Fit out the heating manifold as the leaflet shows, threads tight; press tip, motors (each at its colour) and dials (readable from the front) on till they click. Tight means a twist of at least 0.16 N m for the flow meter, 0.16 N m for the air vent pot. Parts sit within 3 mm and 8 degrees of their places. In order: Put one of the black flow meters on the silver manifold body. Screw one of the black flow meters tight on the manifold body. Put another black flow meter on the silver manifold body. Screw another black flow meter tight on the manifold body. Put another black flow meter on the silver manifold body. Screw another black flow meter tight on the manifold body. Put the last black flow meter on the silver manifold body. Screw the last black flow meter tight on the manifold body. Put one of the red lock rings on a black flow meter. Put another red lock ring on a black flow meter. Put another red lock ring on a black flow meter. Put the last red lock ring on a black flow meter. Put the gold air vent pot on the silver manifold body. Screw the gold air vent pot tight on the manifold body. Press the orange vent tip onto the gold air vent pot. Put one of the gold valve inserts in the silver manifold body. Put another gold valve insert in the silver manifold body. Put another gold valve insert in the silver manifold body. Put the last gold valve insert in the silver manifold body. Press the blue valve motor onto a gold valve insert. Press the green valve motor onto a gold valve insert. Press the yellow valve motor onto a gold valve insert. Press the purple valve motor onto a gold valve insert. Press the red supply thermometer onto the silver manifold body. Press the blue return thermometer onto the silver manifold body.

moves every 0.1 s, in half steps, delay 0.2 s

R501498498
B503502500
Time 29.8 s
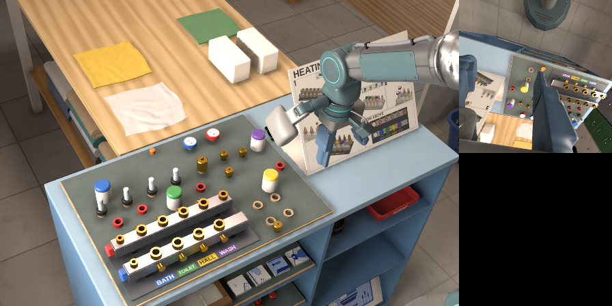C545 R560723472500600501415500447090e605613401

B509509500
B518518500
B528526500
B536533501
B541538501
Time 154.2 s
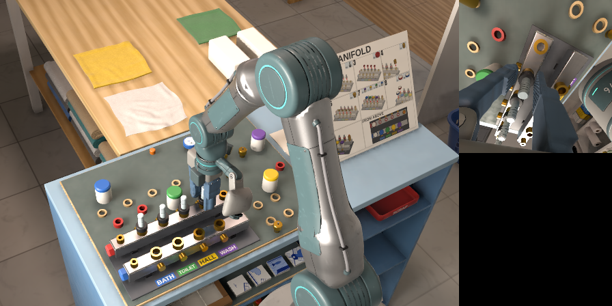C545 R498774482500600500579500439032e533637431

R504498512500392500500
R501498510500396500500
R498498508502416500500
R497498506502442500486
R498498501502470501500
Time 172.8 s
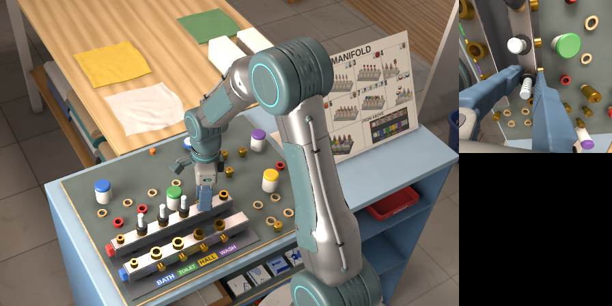C545 R495776487499600500499500600026e531639435

hold
hold
R500496500500500500515
R500496500500500500509
hold
hold
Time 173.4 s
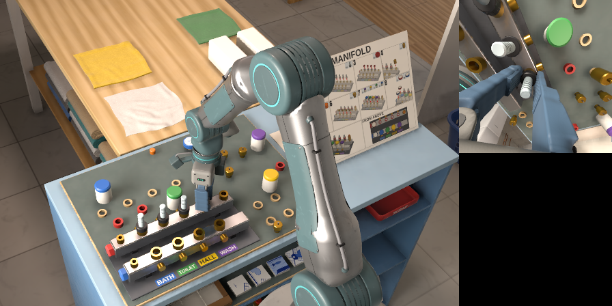C545 R496776487500600500514500599025e531639435

hold
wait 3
R502498498500500500484
hold
hold
hold
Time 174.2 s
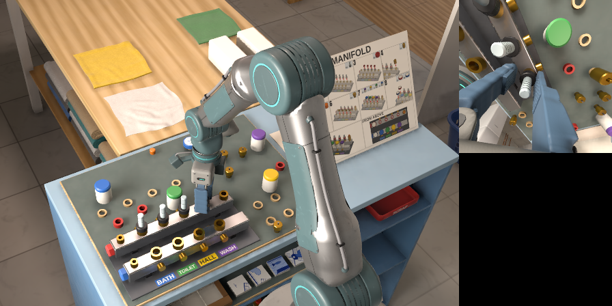C545 R496775487500600500514500599028e531639435

R502498500498510500500
R504498497498524500500
R504498497500534500500
R504498499500540500500
R502498499500534500500
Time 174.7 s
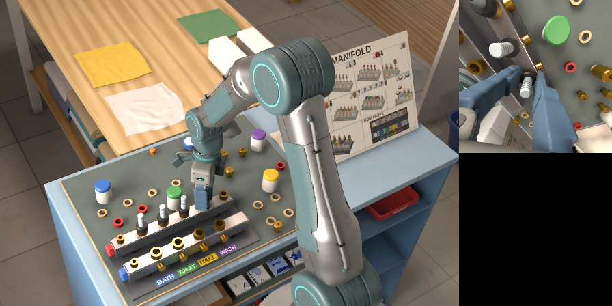C545 R496775487500600500524500597026e531639435

hold
hold
hold
R503498501500502500515
R503498501500502500509
hold
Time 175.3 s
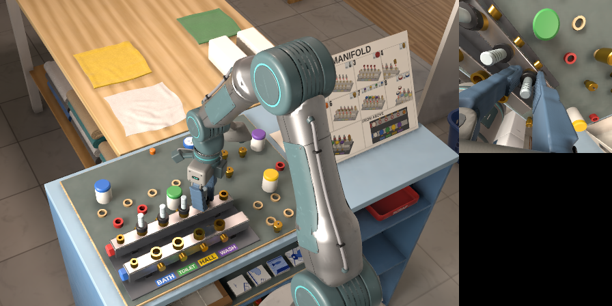C545 R497775487501600500541500591025e531639435

R502498499
hold
hold
hold
hold
R503496501
